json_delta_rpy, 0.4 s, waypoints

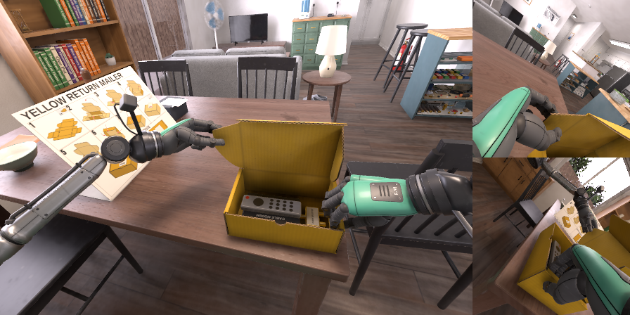R 504 -60 817, 23 26 -94, -7 97 25, 4, tips 15 37 124, 22 55 126, 4 56 125, -13 58 122, -28 54 110. L 603 216 924, 21 -94 -28, -98 -22 0, 17, tips 15 -29 124, 24 -61 126, 7 -62 125, -10 -40 66, -22 -39 60. Base. Head 18 22. Camera 205 28 1187, 75 29 -60, 30 -95 -8

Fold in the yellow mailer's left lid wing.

{"right": {"position": {"x": 1.2, "y": 0.2, "z": -15.4}, "rotation": {"roll": -0.4, "pitch": 2.1, "yaw": -0.3}, "grip": 0.00, "thumb": {"thumb_x": 5.1, "thumb_y": 36.5, "thumb_z": -20.0}, "index": {"index_x": -3.1, "index_y": -23.0, "index_z": -11.2}, "middle": {"middle_x": 1.2, "middle_y": -9.7, "middle_z": -5.5}, "ring": {"ring_x": 0.7, "ring_y": -6.0, "ring_z": -2.3}, "little": {"little_x": 1.1, "little_y": -2.7, "little_z": -1.5}}, "left": {"position": {"x": 0.7, "y": 0.6, "z": -1.8}, "rotation": {"roll": -0.2, "pitch": 0.3, "yaw": 3.4}, "grip": 0.02, "thumb": {"thumb_x": -0.9, "thumb_y": -6.4, "thumb_z": 0.0}, "index": {"index_x": -0.9, "index_y": 10.4, "index_z": -0.8}, "middle": {"middle_x": 0.0, "middle_y": 8.1, "middle_z": 0.1}, "ring": {"ring_x": 0.0, "ring_y": 0.1, "ring_z": 0.0}, "little": {"little_x": 0.2, "little_y": 0.0, "little_z": 0.1}}, "base": {"forward": 0.1, "left": 0.0, "turn_left": 0.0}}
